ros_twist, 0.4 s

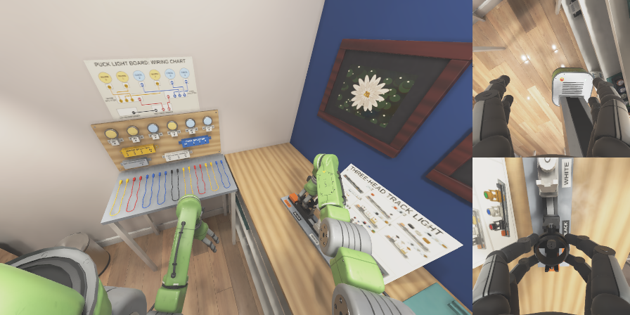R 674 -233 125, 0 -1 -100, -53 85 0, 38, tips 20 -26 145, 18 28 145, -18 27 145, -18 -26 145. L 391 243 78, 0 0 -100, 0 -100 0, 126, tips 18 74 147, 18 -74 147, -18 -74 147, -18 74 147. Base. Camera 119 18 794, 77 17 -62, 22 -98 0

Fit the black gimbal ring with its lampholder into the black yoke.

right_twist: {linear: {x: -0.001, y: 0.000, z: -0.006}, angular: {x: 0.00, y: 0.00, z: 0.00}}
right_gripper: {position: 0.045}
right_thumb: {thumb_x: 0.003, thumb_y: -0.073, thumb_z: 0.028}
right_index: {index_x: 0.000, index_y: 0.099, index_z: 0.043}
right_middle: {middle_x: -0.004, middle_y: 0.098, middle_z: 0.042}
right_ring: {ring_x: 0.000, ring_y: -0.097, ring_z: 0.042}
left_twist: {linear: {x: 0.000, y: 0.000, z: 0.000}, angular: {x: 0.00, y: 0.00, z: 0.00}}
left_gripper: {position: 0.126}
left_thumb: {thumb_x: 0.000, thumb_y: 0.000, thumb_z: 0.000}
left_index: {index_x: 0.000, index_y: 0.000, index_z: 0.000}
left_middle: {middle_x: 0.000, middle_y: 0.000, middle_z: 0.000}
left_ring: {ring_x: 0.000, ring_y: 0.000, ring_z: 0.000}
cmd_vel: {linear: {x: 0.000, y: 0.000}, angular: {z: 0.000}}
